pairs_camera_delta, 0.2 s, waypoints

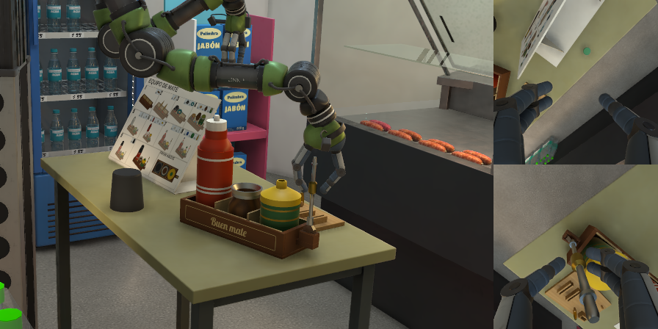R 149 47 1661, -17 95 27, -98 -15 -8, 28, tips 0 -23 145, 12 22 146, -12 22 147. L -34 -297 2187, -5 96 27, 35 -24 91, 64, tips 0 41 146, 12 -40 147, -12 -40 147. Base. Camera 666, 5 -96 -28

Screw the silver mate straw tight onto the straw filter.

R: position x=+0 y=+0 z=+1 rotation rx=+1.2 ry=-24.0 rz=-6.9 grip=-1 thumb thumb_x=+0 thumb_y=+0 thumb_z=+0 index index_x=+0 index_y=+0 index_z=+0 middle middle_x=+0 middle_y=+0 middle_z=+0 | L: position x=+0 y=+0 z=+0 rotation rx=+0.1 ry=-0.4 rz=+0.0 grip=+1 thumb thumb_x=+0 thumb_y=+0 thumb_z=+0 index index_x=+0 index_y=+0 index_z=+0 middle middle_x=+0 middle_y=+0 middle_z=+0 | base forward=+0 left=+0 turn_left=+0.0
